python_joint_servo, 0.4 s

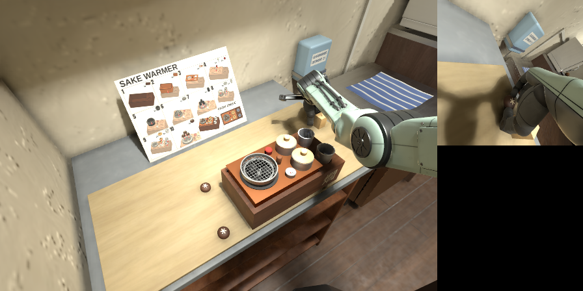R joints 92 42 39 -33 -55 39, -30 -725 12, -19 9 -98, -53 -85 2, 17, tips 22 31 129, 23 80 131, 8 53 90, -13 49 80. Torso joints 749. Base. Camera 391 -29 651, -3 -69 -72, -99 11 -7
arm.servo_j([1.600, 0.731, 0.686, -0.582, -0.968, 0.683])
arm.gripper.move(0.017)
arm.move_thumb(0.022, 0.031, 0.129)
arm.move_index(0.023, 0.080, 0.131)
arm.move_middle(0.008, 0.053, 0.090)
arm.move_ring(-0.013, 0.049, 0.080)
torso.move(0.749)
base.move(0.000, 0.000, 0.000)

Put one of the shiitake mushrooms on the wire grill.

arm.servo_j([1.599, 0.711, 0.762, -0.562, -1.016, 0.647])
arm.gripper.move(0.000)
arm.move_thumb(0.022, 0.037, 0.126)
arm.move_index(0.024, 0.073, 0.128)
arm.move_middle(0.008, 0.053, 0.084)
arm.move_ring(-0.013, 0.049, 0.074)
